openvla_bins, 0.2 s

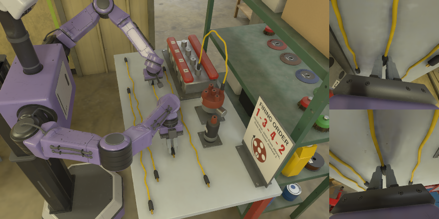R 33 169 1086, 9 91 41, 98 -15 13, 15. L -67 -149 1384, -9 35 93, -97 18 -15, 15. Base. Camera 935, 1 -68 -73

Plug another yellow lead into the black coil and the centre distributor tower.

129 112 110 149 144 131 0 127 112 110 114 131 106 0 128 128 128
